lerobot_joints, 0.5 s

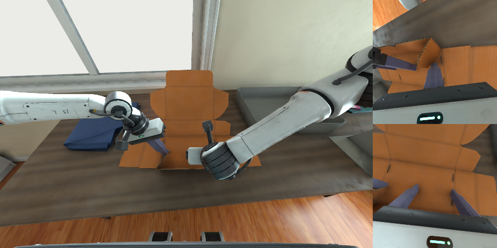R joints 102 18 -123 129 -132 76 -57, 414 -70 819, 55 0 -83, 0 -100 0, 108. L joints 95 44 -107 113 -84 56 -115, 407 85 830, 0 -36 -93, 0 93 -36, 0. Torso joints 309. Base. Head 0 47. Camera 147 0 1278, 68 0 -73, 0 -100 0
{"right_j1.pos": 102.0, "right_j2.pos": 18.0, "right_j3.pos": -122.8, "right_j4.pos": 129.2, "right_j5.pos": -131.9, "right_j6.pos": 75.8, "right_j7.pos": -57.3, "right_grip.pos": 84, "left_j1.pos": 94.6, "left_j2.pos": 43.7, "left_j3.pos": -107.4, "left_j4.pos": 113.0, "left_j5.pos": -83.6, "left_j6.pos": 56.3, "left_j7.pos": -114.5, "left_grip.pos": 0, "t1.pos": 308.9, "forward.pos": 0.0, "left.pos": 0.0, "turn_left.pos": 0.0, "pan.pos": -0.1, "tilt.pos": 47.0}

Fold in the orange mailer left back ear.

{"right_j1.pos": 100.6, "right_j2.pos": 17.9, "right_j3.pos": -123.6, "right_j4.pos": 127.4, "right_j5.pos": -131.8, "right_j6.pos": 74.3, "right_j7.pos": -57.6, "right_grip.pos": 84, "left_j1.pos": 104.1, "left_j2.pos": 50.8, "left_j3.pos": -108.6, "left_j4.pos": 109.8, "left_j5.pos": -80.7, "left_j6.pos": 67.7, "left_j7.pos": -124.4, "left_grip.pos": 0, "t1.pos": 306.6, "forward.pos": 0.1, "left.pos": 0.0, "turn_left.pos": 0.0, "pan.pos": -0.2, "tilt.pos": 46.8}
